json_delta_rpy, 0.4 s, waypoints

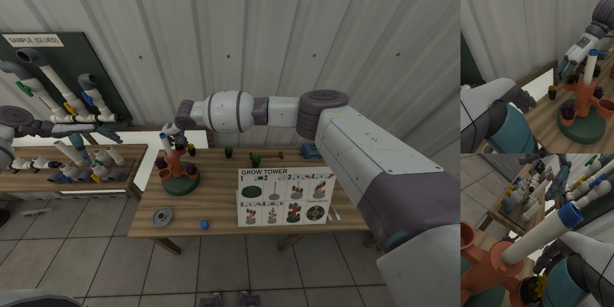R 703 245 222, 24 -6 -97, 26 96 1, 56, tips 21 19 153, 30 94 155, 5 96 155. L 614 540 282, -21 -38 -90, -87 50 0, 119, tips 22 14 152, 30 -130 154, 6 -130 154. Base. Camera 134 -3 785, 66 -2 -75, -4 -100 0

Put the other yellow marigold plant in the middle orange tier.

{"right": {"position": {"x": 36.0, "y": -23.0, "z": 57.0}, "grip": 0.59, "thumb": {"thumb_x": 0.0, "thumb_y": -6.2, "thumb_z": 0.0}, "index": {"index_x": 0.0, "index_y": 8.3, "index_z": -0.1}, "middle": {"middle_x": 0.0, "middle_y": 7.1, "middle_z": 0.0}}, "left": {"position": {"x": -0.1, "y": -0.1, "z": 0.0}}, "base": {"forward": -0.1, "left": -0.1, "turn_left": 0.0}}
